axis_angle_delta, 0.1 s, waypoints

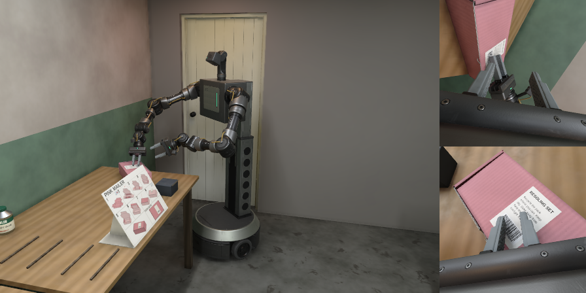R 677 -50 86, 38 65 -67, 86 -51 -1, 25. L 584 62 183, 81 -45 -39, 42 -2 91, 59. Base. Camera 1276 1989 816, -50 -82 -28, -85 52 1

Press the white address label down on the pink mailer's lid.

right position: 0.0 0.0 -0.6; rotation: -0.58 0.60 0.55 0.9; gripper: 2.5
left position: 0.2 0.0 -0.1; rotation: 0.43 -0.18 -0.89 0.1
base: 0.0 0.0 0.0
